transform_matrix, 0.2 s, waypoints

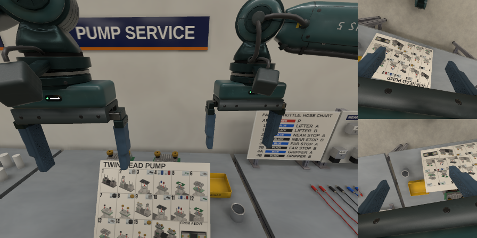R 394 -136 477, 0 0 -100, 0 100 0, 110. L 326 135 486, 0 0 -100, 0 100 0, 110. Base. Head -2 22. Camera 122 -3 638, 93 -3 -38, -4 -100 0
right matrix: -1.000 0.000 0.000 0.394 0.000 1.000 -0.001 -0.136 0.000 -0.001 -1.000 0.477; gripper: 0.110
left matrix: -1.000 0.000 0.000 0.326 0.000 1.000 0.000 0.135 0.000 0.000 -1.000 0.486; gripper: 0.110
base: 0.000 0.000 0.000
head: -0.037 0.386

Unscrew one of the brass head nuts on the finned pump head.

left matrix: -1.000 0.000 0.000 0.325 0.000 1.000 0.000 0.135 0.000 0.000 -1.000 0.487
base: 0.058 0.010 -0.040
